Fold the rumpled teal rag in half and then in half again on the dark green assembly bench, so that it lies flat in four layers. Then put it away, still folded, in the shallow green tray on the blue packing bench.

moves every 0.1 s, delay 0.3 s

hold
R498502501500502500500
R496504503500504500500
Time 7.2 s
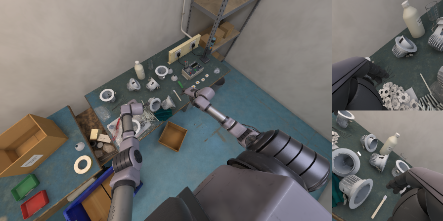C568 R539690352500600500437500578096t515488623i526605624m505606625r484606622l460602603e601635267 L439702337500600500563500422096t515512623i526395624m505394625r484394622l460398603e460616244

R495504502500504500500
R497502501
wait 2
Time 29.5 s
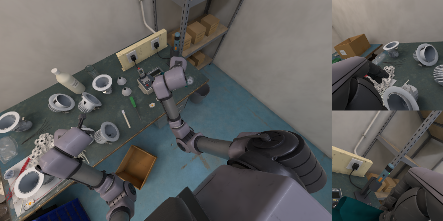C568 R508618358503594534511466593000t514538624i521549625m505549625r489547621l472549609e524638266 L393627273485596524599514507096t515512623i526395624m505394625r484394622l460398603e452640207

B502482500
B501488500
hold
hold
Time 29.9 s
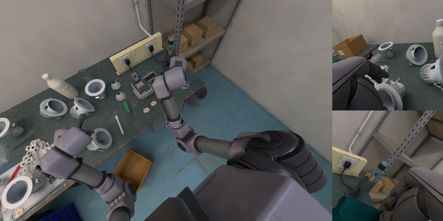C568 R508618358503594534511466593000t514538624i521549625m505549625r489547621l472549609e524638266 L393627273485596524599514507096t515512623i526395624m505394625r484394622l460398603e452640207

hold
hold
hold
hold
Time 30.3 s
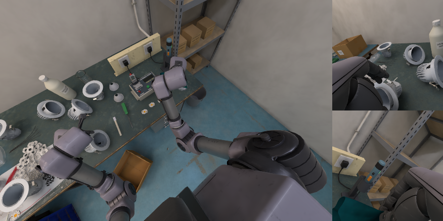C568 R508618358503594534511466593000t514538624i521549625m505549625r489547621l472549609e524638266 L393627273485596524599514507096t515512623i526395624m505394625r484394622l460398603e452640207

hold
hold
hold
hold
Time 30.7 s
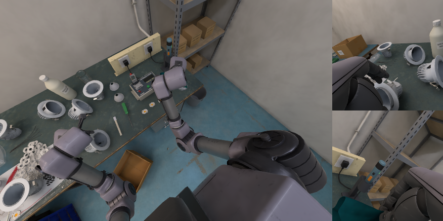C568 R508618358503594534511466593000t514538624i521549625m505549625r489547621l472549609e524638266 L393627273485596524599514507096t515512623i526395624m505394625r484394622l460398603e452640207

hold
hold
hold
hold
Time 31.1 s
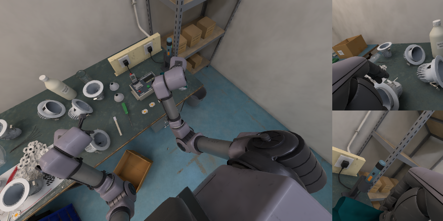C568 R508618358503594534511466593000t514538624i521549625m505549625r489547621l472549609e525638266 L393627273485596524599514507096t515512623i526395624m505394625r484394622l460398603e452640207

hold
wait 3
R508504509499503500500
R517508518498506501500
R525510526497508501500
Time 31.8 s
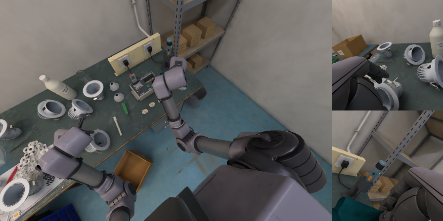C568 R508618358503594534511466593000t514538624i521549625m505549625r489547621l472549609e525638266 L393627273485596524599514507096t515512623i526395624m505394625r484394622l460398603e452640207

R528512530496509501500
R529513532496510502500
R530513533497511502500
R531513533497511501500
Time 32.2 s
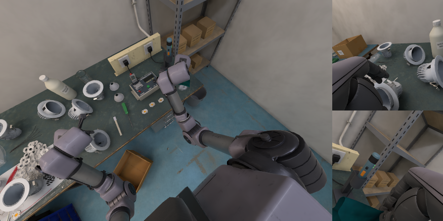C568 R515621366505595530519470593000t514538624i521549625m505549625r489547621l472549609e533639275 L393627273485596524599514507096t515512623i526395624m505394625r484394622l460398603e452640207

R531513532496511501500
R531514532496511501500
R530513533497510501500
R530513532497510501500
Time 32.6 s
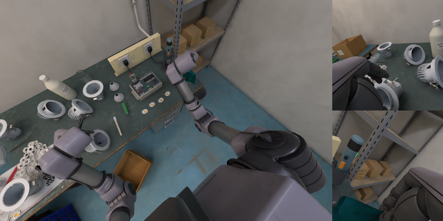C568 R528627380507597524535475591000t514538624i521549625m505549625r489547621l472549609e549637289 L393627273485596524599514507096t515512623i526395624m505394625r484394622l460398603e452640207

R530514532496510501500
R530515532496511501500
R529518530497511501500
R525525525499509501500
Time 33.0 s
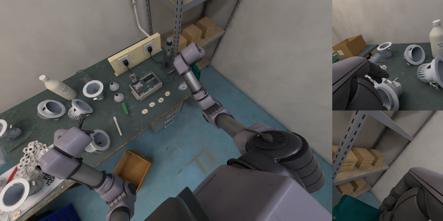C568 R541633393509598516549481585000t514538624i521549625m505549625r489547621l472549609e559631300 L393627273485596524599514507096t515512623i526395624m505394625r484394622l460398603e452640207

R520533519499508501500
R512540511500508500500
R502541503500507500500
R487537491498504502500
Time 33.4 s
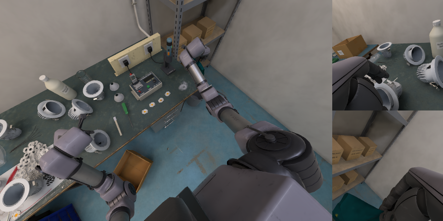C568 R553643405509599511561486578000t514538624i521549625m505549625r489547621l472549609e562624308 L393627273485596524599514507096t515512623i526395624m505394625r484394622l460398603e452640207

R475527481496501504500
R469522476496500504500
R468520474495500504500
R468519474494500506500
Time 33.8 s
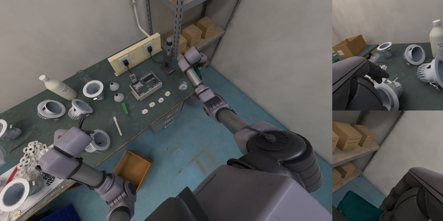C568 R552658405507599507568490573000t514539624i521549625m505549625r489547621l472549609e559625307 L393627273485596524599514507096t515512623i526395624m505394625r484394622l460398603e452640207

R468518475492500508500
R469519476488500511500
R470520477485500514500
R471520478485500514500
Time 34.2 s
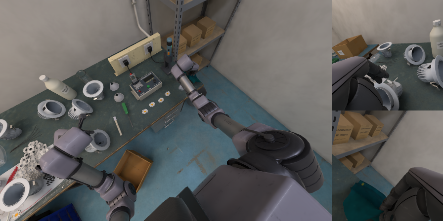C568 R538667393499600500568501573000t514539624i521549625m505549625r489547621l472549609e553630301 L393627273485596524599514507096t515512623i526395624m505394625r484394622l460398603e452640207

R474520480488500511500
R480518484
R486514489499500501500
R493508494
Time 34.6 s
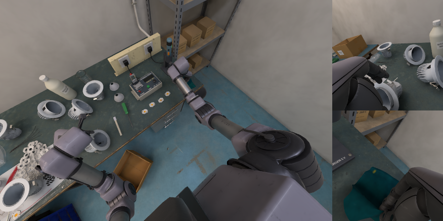C568 R525675383481596480566527570000t514539624i521550625m505549625r489547621l472549609e549631299 L393627273485596524599514507096t515512623i526395624m505394625r484394622l460398603e452640207

R498503498
hold
hold
Rt506535482
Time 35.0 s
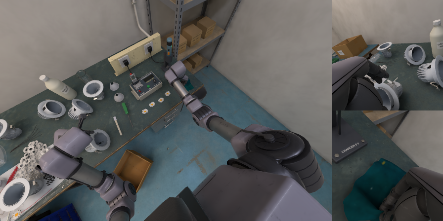C568 R520680378479595477565531569000t514539624i521550625m505549625r489547621l472549609e546632296 L393627273485596524599514507096t515512623i526395624m505394625r484394622l460398603e452640207

Rt504523489i499488494m500498497r499507501l499506502
Rt502500498i501509500m500512500r498517501l497515502
Rt501482501i502520501m500523502r498525500l495523500
Rt501477501i502524499m500519500r498520500l496519500
Ri502519500m500515500l498510499
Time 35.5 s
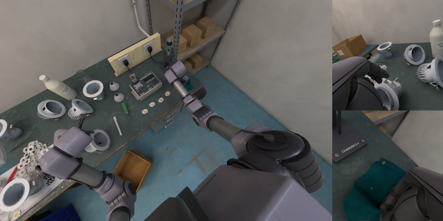C568 R520680378479595477565531570000t514539623i521551626m505551625r489551622l471552610e546632296 L393627273485596524599514507096t515512623i526395624m505394625r484394622l460398603e452640207

Rt500492500i501508499m500506499r500505500l499505499
hold
hold
hold
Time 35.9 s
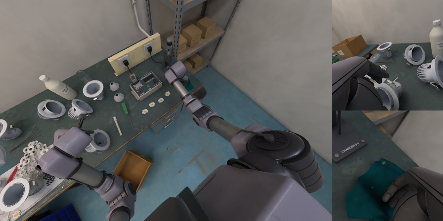C568 R520680378479595477565531570040t515519624i523574625m505573625r487573622l467573610e546632296 L393627273485596524599514507096t515512623i526395624m505394625r484394622l460398603e452640207

Rt500501500
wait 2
R500499500
R500498500
R500491501
R501483501
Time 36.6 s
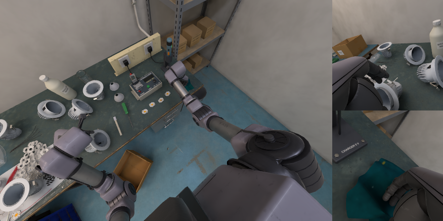C568 R520680378479595477565531570040t515519624i523575625m505574625r487575622l466575609e546632296 L393627273485596524599514507096t515512623i526395624m505394625r484394622l460398603e452640207

R506475504
R513471508499501501500
R519471512499503501500
R522473514498503502500
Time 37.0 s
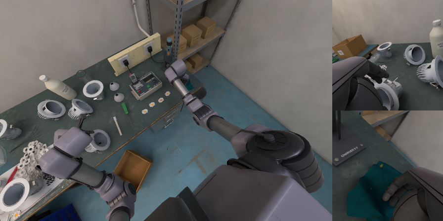C568 R520675379479595477565531570040t515519624i523575625m505575625r487575622l466575609e546632297 L393627273485596524599514507096t515512623i526395624m505394625r484394622l460398603e452640207

R519480512498502501500
R515485509499502501500
R507492504
hold
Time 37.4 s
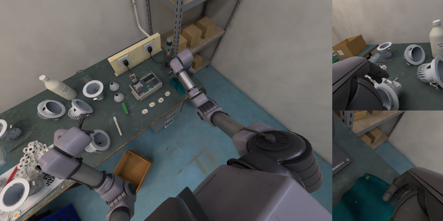C568 R528664384476594476566534567040t515519624i523575625m505575625r487575622l466575609e551628302 L393627273485596524599514507096t515512623i526395624m505394625r484394622l460398603e452640207

R500500500
hold
Rt508506500i501508500m500508500r499508500l499506500
Rt516515501i501515501m500515502r499516501l499507500
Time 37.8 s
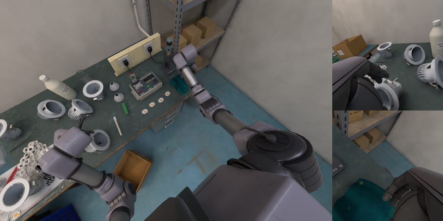C568 R530661385475594476567534566040t515519624i523575625m505575625r487575622l466575609e554626305 L393627273485596524599514507096t515512623i526395624m505394625r484394622l460398603e452640207

Rt516527494i501516500m500516502r499516500l497513498
Rt513534484i502516499m500516501r499516499l497513497
Rt510534481i502516497m500516499r499516498l497513496
Rt506530476i502516496m500516498r499516497l497513495
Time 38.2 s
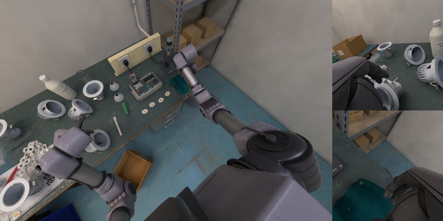C568 R531661385475594476567534566042t526528625i524585626m505585626r486586623l465581609e554626305 L393627273485596524599514507096t515512623i526395624m505394625r484394622l460398603e452640207

Rt503523478i502515496m500516498r499516496l497512495
Rt501518480i502515494m500516496r499515495l497512494
Rt501511487i502515493m500516495r499515494l497512493
Rt502506493i502514492m500516494r499515493l498509493
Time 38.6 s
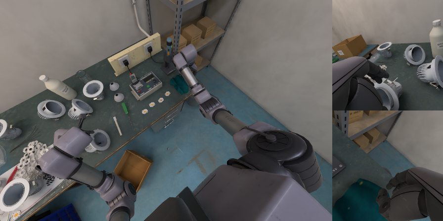C568 R530661385475594476567534566021t539569602i526605622m505605626r484606620l461598604e554626305 L393627273485596524599514507096t515512623i526395624m505394625r484394622l460398603e452640207

Rt503503497i502514492m500515493r499514492l498507494
Rt504501498i502513491m500515492r499514491l499504496
Rt504501498i501512491m500514492r499512490
R500501499501499500500t503501497i501508492m500510493r499510492l499504496
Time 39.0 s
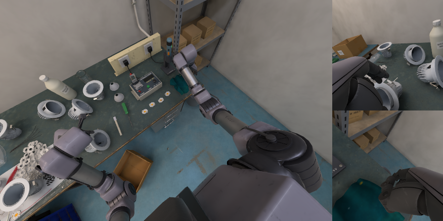C568 R530661385475594476567534566026t540583585i528624614m505626620r482625613l458612597e554626305 L393627273485596524599514507096t515512623i526395624m505394625r484394622l460398603e452640207

R498503496505492499500t503501497i501507493m500508495r499507494l499504496
R496507492510485498500t503501497i501505494m500506496l499504496
R495511488513479497500t503501497i501505494r500503497l499504496
R494512486515476497500t503501497m500504497l499504496
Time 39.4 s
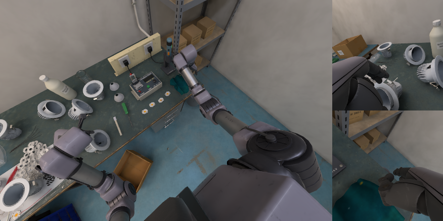C568 R530661385476594477566533567040t545584583i530637604m505641611r480640602l458613595e555627305 L393627273485596524599514507096t515512623i526395624m505394625r484394622l460398603e452640207

R494512486516475497500t503501497m500504497r500502498l499504496
R495512486517475497500t503501497m500504497l499504496
R495512486516476497500t503501497m500503497l499504496
R495513485516475497500t502502497m500503497l499504496
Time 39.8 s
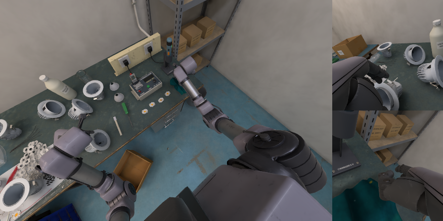C568 R528665381485598490542515590045t549586579i530643597m505648606r480644598l457615594e560635294 L393627273485596524599514507096t515512623i526395624m505394625r484394622l460398603e452640207

R495513486516475497500t502502497l499504496
R495514486516475498500t501502497l499504496
R495518486516475500500t501502496l499503495
R496522487515475502500t501502496l499503496
